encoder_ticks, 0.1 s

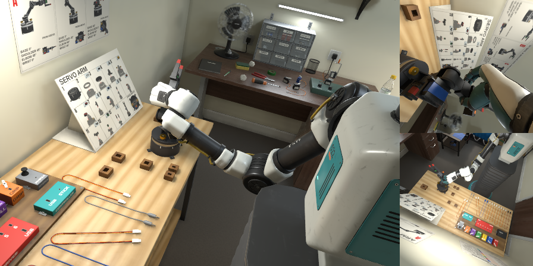R joints 20 15 95 -37 -66 -21, 523 -473 247, 1 -89 -45, 100 1 0, 33, tips 11 22 124, 23 69 125, 6 69 125, -10 43 56, -22 41 51. Torso joints 351. Base. Camera 235 440 758, 13 -83 -55, -95 -27 17
2270,2215,3129,1623,1299,1804,33,11,22,124,23,69,125,6,69,125,-10,43,56,-22,41,51,351,0,0,2048

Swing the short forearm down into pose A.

2267,2211,3122,1617,1304,1810,18,22,46,118,22,58,122,5,58,121,-10,43,56,-21,41,52,351,0,0,2048
